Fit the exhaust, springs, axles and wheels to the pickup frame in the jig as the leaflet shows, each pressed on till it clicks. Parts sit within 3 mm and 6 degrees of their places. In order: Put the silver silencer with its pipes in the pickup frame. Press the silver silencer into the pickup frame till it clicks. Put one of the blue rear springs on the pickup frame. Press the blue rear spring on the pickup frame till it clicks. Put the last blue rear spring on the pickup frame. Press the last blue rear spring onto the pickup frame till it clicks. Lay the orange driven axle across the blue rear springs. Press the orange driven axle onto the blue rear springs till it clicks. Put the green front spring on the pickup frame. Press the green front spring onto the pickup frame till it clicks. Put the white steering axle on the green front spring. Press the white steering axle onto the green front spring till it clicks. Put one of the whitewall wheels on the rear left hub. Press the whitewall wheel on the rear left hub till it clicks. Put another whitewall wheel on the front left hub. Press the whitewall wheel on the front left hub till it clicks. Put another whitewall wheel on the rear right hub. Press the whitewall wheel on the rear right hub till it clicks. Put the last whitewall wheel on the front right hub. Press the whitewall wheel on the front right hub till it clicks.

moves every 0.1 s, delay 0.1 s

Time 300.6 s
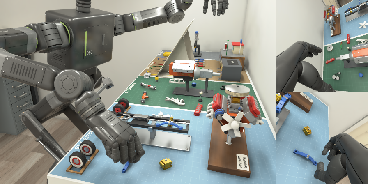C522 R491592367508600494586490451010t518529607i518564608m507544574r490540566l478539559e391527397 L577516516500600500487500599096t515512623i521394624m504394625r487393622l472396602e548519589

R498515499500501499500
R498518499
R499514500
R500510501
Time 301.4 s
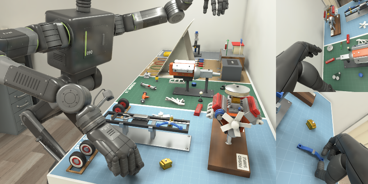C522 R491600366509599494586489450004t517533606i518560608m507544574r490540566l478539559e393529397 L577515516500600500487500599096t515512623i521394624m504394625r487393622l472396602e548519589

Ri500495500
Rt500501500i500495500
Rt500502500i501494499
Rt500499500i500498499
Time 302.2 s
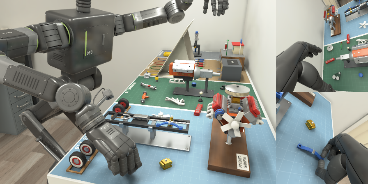C522 R491598366509599494586490450000t518535606i519555608m507544571r490540563l479540557e392529397 L577516516500600500487500599096t515512623i521394624m504394625r487393622l472396602e548519589

R503469505500506500500m500500497r500500497l501500498
R506461510500514500500i501494497m500500497l501501498
R512456521501523500500m500500497r500500497l500501498
R518457530500530500500m500500497r500501497l500500498
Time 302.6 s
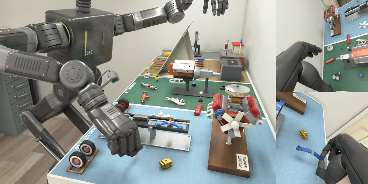C522 R493584370508600494575490435000t518535606i519555608m507544568r490540560l479540555e393526397 L577515516500600500487500599096t515512623i521394624m504394625r487393622l472396602e548519589

R523463536500534500500
R526470539500536500500m500500497r500501497l500501498
R527478541500536501500
R528484543500536501500
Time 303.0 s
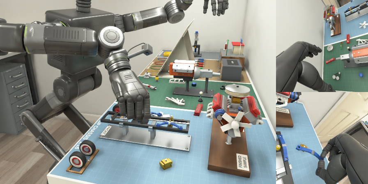C522 R503571385504599491535490407000t518535606i519555608m507544564r490541557l478541552e415516396 L577516516500600500487500599096t515512623i521394624m504394625r487393622l472396602e548519589

R529494545500536501500m500501498r500501499l500501498
R529504546500535500500e581491524
R525517540500530500500e569497526
R518525530500524500500e553502524
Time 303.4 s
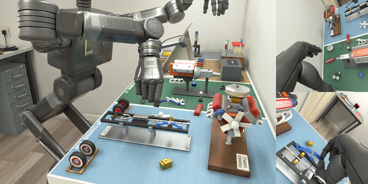C522 R513571401500599490492490401000t518535606i519555608m507545563r490542556l478542551e439512402 L577516516500600500487500599096t515512623i521394624m504394625r487393622l472396602e547519589

R509527517500517500500e534507516
R503521506500510500500
R500512501
R499504500501501500500
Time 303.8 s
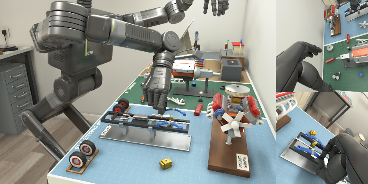C522 R517581408497599490471489405000t518535606i519555608m507545563r490542556l478542551e454514410 L577516516500600500487500599096t515512623i521394624m504394625r487393622l472396602e548519589

hold
hold
hold
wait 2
R498499499
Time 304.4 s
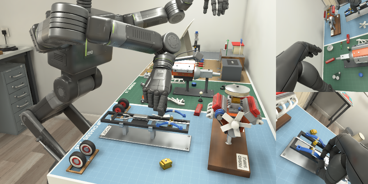C522 R517582408497600491471490405000t518535606i519555608m507545563r490542556l478542551e455515410 L577516516500600500487500599096t515512623i521394624m504394625r487393622l472396602e548519589

hold
hold
hold
R498500499500502497500
R497502499501504495500
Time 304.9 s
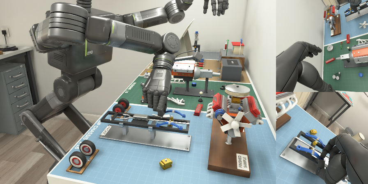C522 R517582407497600491471490405000t518535606i519555608m507545563r490542556l478542551e455515409 L577516516500600500487500599096t515512623i521394624m504394625r487393622l472396602e548519589

R497503499
R498503499
R498503500
R498503500
